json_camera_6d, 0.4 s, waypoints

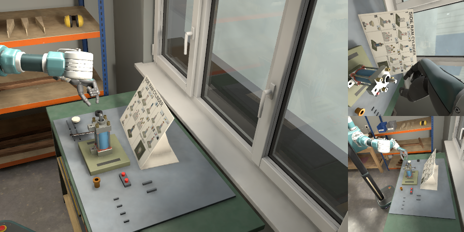R -358 -63 1549, 36 93 0, 80 -31 51, 12, tips 15 28 124, 15 65 126, 6 43 74, -10 40 66, -21 39 60. Base. Camera 1920, 6 -83 -56
{"arm": {"position": [-0.358, -0.063, 1.549], "rotation": [-0.474, 0.182, 0.861, 0.803, -0.312, 0.508], "gripper": 0.012, "thumb": [0.015, 0.028, 0.124], "index": [0.015, 0.065, 0.126], "middle": [0.006, 0.043, 0.074], "ring": [-0.010, 0.040, 0.066], "little": [-0.021, 0.039, 0.060]}, "base": [0.000, 0.000, 0.000]}

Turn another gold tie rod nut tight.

{"arm": {"position": [-0.328, -0.081, 1.553], "rotation": [-0.288, 0.083, 0.954, 0.940, -0.169, 0.298], "gripper": 0.012, "thumb": [0.015, 0.028, 0.124], "index": [0.015, 0.065, 0.126], "middle": [0.006, 0.044, 0.074], "ring": [-0.010, 0.040, 0.066], "little": [-0.021, 0.039, 0.060]}, "base": [0.000, 0.000, 0.000]}
